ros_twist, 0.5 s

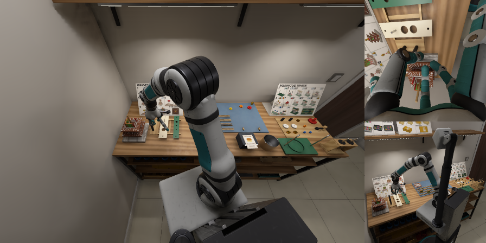R 572 150 1098, 11 -1 -99, -20 98 -4, 21, tips 0 -18 146, 111 -36 131, 11 15 147, -11 15 147, -112 -37 129. Base. Camera 13 162 1761, 58 -22 -78, -35 -94 0

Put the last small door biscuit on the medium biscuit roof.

twist: {linear: {x: -0.052, y: -0.249, z: -0.063}, angular: {x: -0.04, y: 0.02, z: -1.09}}
gripper: {position: 0.021}
thumb: {thumb_x: 0.000, thumb_y: 0.000, thumb_z: 0.000}
index: {index_x: 0.000, index_y: 0.000, index_z: 0.000}
middle: {middle_x: 0.000, middle_y: 0.000, middle_z: 0.000}
ring: {ring_x: 0.000, ring_y: 0.000, ring_z: 0.000}
little: {little_x: 0.000, little_y: 0.000, little_z: 0.000}
cmd_vel: {linear: {x: 0.000, y: 0.000}, angular: {z: 0.000}}
